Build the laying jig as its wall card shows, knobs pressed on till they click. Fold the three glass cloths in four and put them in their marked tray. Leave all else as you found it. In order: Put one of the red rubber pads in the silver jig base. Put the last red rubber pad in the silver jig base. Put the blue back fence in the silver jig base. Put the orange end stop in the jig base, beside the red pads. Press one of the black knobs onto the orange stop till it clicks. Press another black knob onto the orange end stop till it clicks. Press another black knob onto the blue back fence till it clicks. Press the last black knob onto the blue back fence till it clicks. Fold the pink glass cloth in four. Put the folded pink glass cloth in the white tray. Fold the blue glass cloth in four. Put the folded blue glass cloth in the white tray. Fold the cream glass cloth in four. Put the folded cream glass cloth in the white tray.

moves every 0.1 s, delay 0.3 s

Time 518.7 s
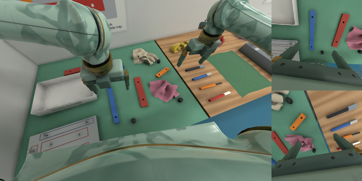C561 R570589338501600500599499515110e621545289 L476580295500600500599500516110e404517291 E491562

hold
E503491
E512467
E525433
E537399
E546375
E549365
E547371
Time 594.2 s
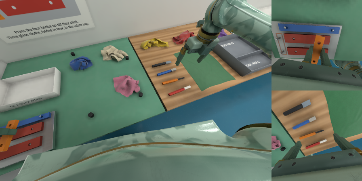C562 R568588339501600500599499517110e620545291 L373600255501600501598499519025e372517189 E490562

L467507482500493500500
L477506487500495500500
L488503493
hold
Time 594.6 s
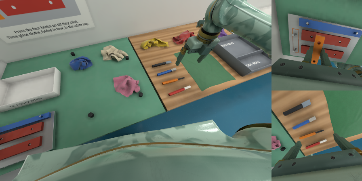C562 R568588339501600500599499517110e621545291 L357603246500600500595500531025e375516183 E490562

L500499500
hold
hold
hold
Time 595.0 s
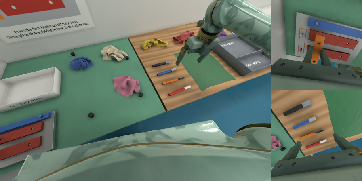C562 R568588339501600500599499517110e621545291 L352604243500600500594500534025e375516183 E490562

L495500498
L488501496
L481502494
L477503493
L475504492e497508502
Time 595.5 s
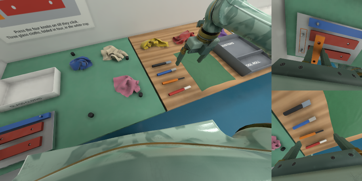C562 R568588339501600500599499517110e620545291 L351605243500600500594500534025e375516183 E490562

L476505492500499501500e496509503
L481507494
L488508495
L494505497
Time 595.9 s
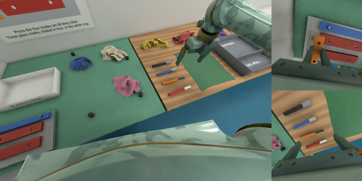C562 R568588339501600500599499517110e621545291 L341606240500600500594500534025e374518184 E490562

hold
hold
hold
L500501500
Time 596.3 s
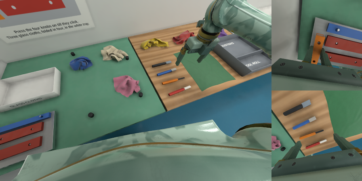C562 R568588339501600500599499517110e621545291 L337609238500600500594500534025e373520185 E490562

L500503500
L499504499500501500500
L499503499
L500502499
hold
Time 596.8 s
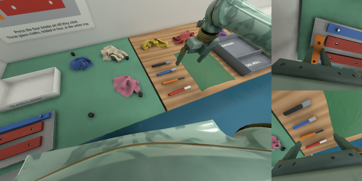C562 R568588339501600500599499517110e621545291 L337610238500600500594500534025e373520185 E490562

hold
L500500499
L500499499
L501498500
L502498500
L502498500
L501499500
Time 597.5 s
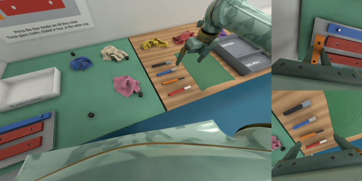C562 R568588339501600500599499517110e621545291 L336610238500600500594500533025e373521185 E490562

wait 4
L500500500
hold
L501501500
L501501500
L500501500
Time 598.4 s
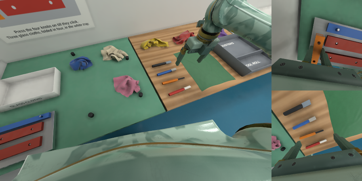C562 R568588339501600500599499517110e621545291 L337610238500600500594500533025e373520185 E490562

L500501500
L500502500
hold
L500503500
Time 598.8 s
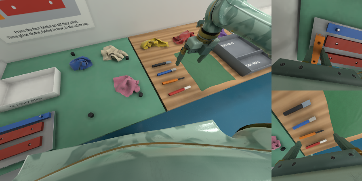C562 R568588339501600500599499517110e621545291 L337610238500600500594500533025e373520185 E490562

L500503500
L500504500
L500503500
L500503500
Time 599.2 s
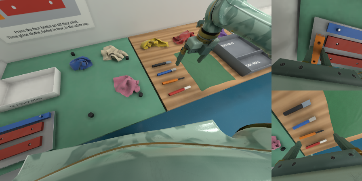C562 R568588339501600500599499517110e621545291 L337611238500600500594500533025e372521186 E490562

L500503500
L500503500
L500503500
L500503500
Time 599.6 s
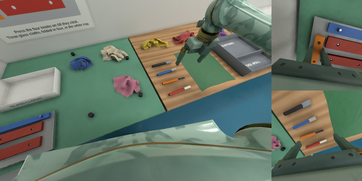C562 R568588339501600500599499517110e621545291 L337613238500600500594500533025e372521186 E490562

L500503500
L500503500
L500503500
L500502500
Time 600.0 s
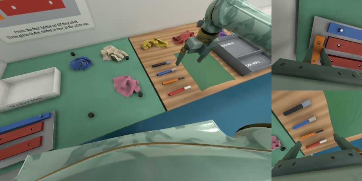C562 R568588339501600500599499517110e621545291 L337614238500600500594500533025e372522187 E490562

L500501500
L500501500
L500502500
hold
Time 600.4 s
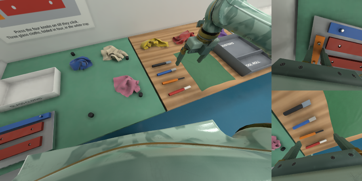C562 R568588339501600500599499517110e621545291 L337616238500600500594500533025e371522187 E490562

L500501500
L500501500
L500501500
hold
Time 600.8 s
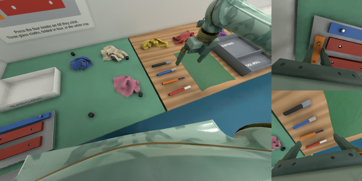C562 R568588339501600500599499517110e621545291 L337616238500600500594500533025e371522187 E490562

hold
L500500500
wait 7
L500500500500500500510
L500500500500500500508
hold
hold
hold
hold
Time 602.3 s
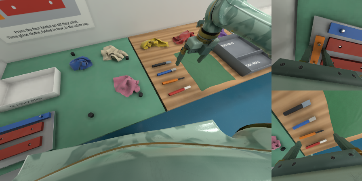C562 R568588339501600500599499517110e621545291 L337617238499600500594500533033e371522187 E490562

L500498500
L500495500
L500490500
L501482500
L501478500
L500480499
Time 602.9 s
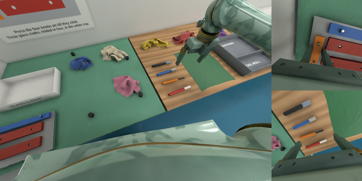C562 R568588339501600500599499517110e621545291 L337616238499600500594500533033e371522187 E490562

L499486499
L500493500499500499500
hold
L500500500500500500500
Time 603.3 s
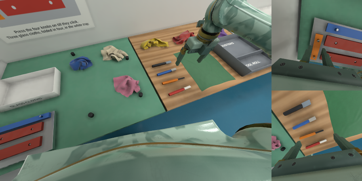C562 R568588339501600500599499517110e620545291 L337608238499600500594501533033e373519185 E490562

hold
hold
L508498505500500500513
L516496511
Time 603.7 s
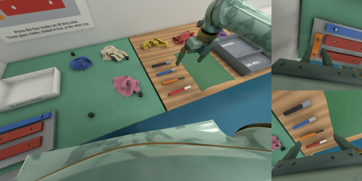C562 R568588339501600500599499517110e621545291 L337606239500600500594500533033e373518185 E490562

L525495517e500499501
L533494521e499499503
L536493524500500499500e497499506
L537494524e495499509
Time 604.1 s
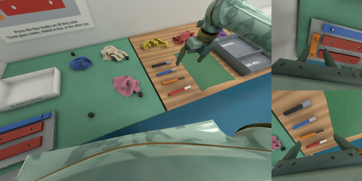C562 R568588339501600500599499517110e621545291 L340605241500600500594500534046e373518185 E490562

L536496523e494502511
L537498524e492504514
L537499524e491507516
L537500524
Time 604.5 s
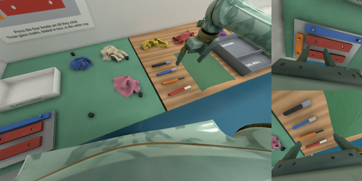C562 R568588339501600500599499517110e620545291 L354603250500600500594500534046e372517187 E490562

L537502524
L537502524
L537502524
L536502524500500500500
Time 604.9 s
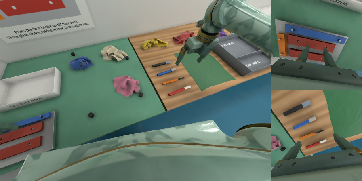C562 R568588339501600500599499517110e620545291 L370603260500600500594500534046e369520194 E490562

L537502524
L537502524
L536502523
L537502522
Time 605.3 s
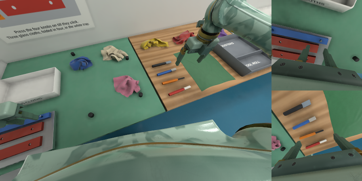C562 R568588339501600500599499517110e620545291 L385604271500600500594500534046e364527205 E490562

L538503519
L538504515
L539505509e506522536
L539506504
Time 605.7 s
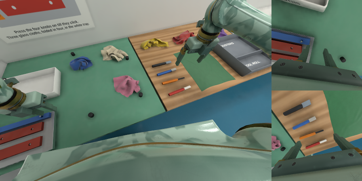C562 R568588339501600500599499517110e620545291 L401605281500600500594500534046e362539221 E490562

L540507499
L541508494
L541509491
L540509489
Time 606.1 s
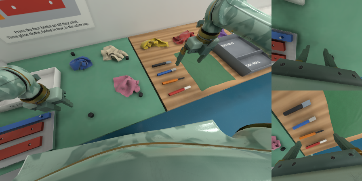C562 R568588339501600500599499517110e620545291 L417607285500600500594500534046e364549236 E490562

L533507490
L524505493
L513502496
hold
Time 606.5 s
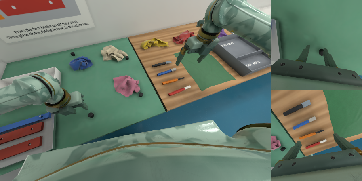C562 R568588339501600500599499517110e620545291 L434611282500600500594500534046e370558249 E490562

hold
hold
hold
L500503500
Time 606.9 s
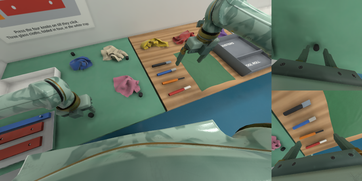C562 R568588339501600500599499517110e620545291 L441612280500600500594500534046e373561254 E490562

L500505499
L501508498
L501510498
L501511498
L501511498
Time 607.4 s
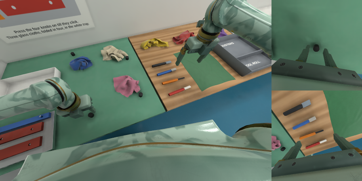C562 R568588339501600500599499517110e620545291 L441613280501600500594500534046e373562254 E490562

L501509497
L500506498
hold
L500501500
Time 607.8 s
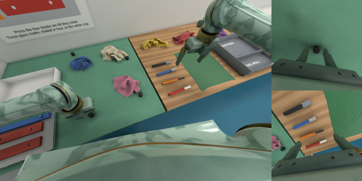C562 R568588339501600500599499517110e620545291 L441618279501600500594500534046e374564252 E490562

hold
hold
hold
L500499499500500500460
L500499499500500500460
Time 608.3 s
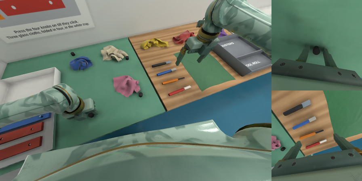C562 R568588339501600500599499517110e620545291 L441620279501600500594499534046e374565252 E490562

L500500500500500500475
L500500500
hold
hold
